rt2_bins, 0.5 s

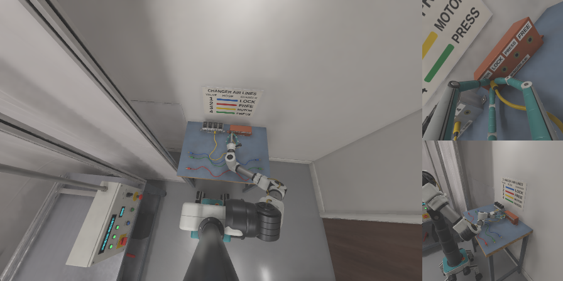R 668 -130 45, 95 -6 -30, -31 -16 -94, 14, tips 0 -13 199, 12 5 200, -12 6 200. Base. Camera 37 -2 1149, 44 5 -89, 9 -100 0

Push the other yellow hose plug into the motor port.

0 114 127 127 128 128 128 233 128 125 128 120 128 124 138 124 124 128 128 128
